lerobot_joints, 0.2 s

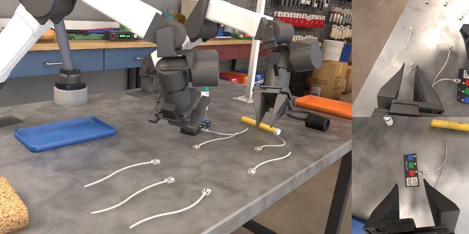R joints 28 44 71 58 57 106, 429 43 55, -17 53 -83, 97 25 -3, 62. L joints 9 57 46 60 61 111, 602 90 67, 18 -52 -83, -98 -15 -12, 27. Camera 876 -595 288, -58 76 -30, 78 62 6
{"right_j1.pos": 28.1, "right_j2.pos": 43.9, "right_j3.pos": 71.2, "right_j4.pos": 57.7, "right_j5.pos": 56.9, "right_j6.pos": 106.4, "right_grip.pos": 83, "left_j1.pos": 9.4, "left_j2.pos": 56.7, "left_j3.pos": 45.9, "left_j4.pos": 59.7, "left_j5.pos": 60.8, "left_j6.pos": 110.8, "left_grip.pos": 37}

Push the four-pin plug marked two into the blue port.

{"right_j1.pos": 28.1, "right_j2.pos": 43.9, "right_j3.pos": 71.3, "right_j4.pos": 57.6, "right_j5.pos": 56.9, "right_j6.pos": 106.5, "right_grip.pos": 83, "left_j1.pos": 9.4, "left_j2.pos": 56.7, "left_j3.pos": 47.5, "left_j4.pos": 59.1, "left_j5.pos": 60.7, "left_j6.pos": 110.8, "left_grip.pos": 37}
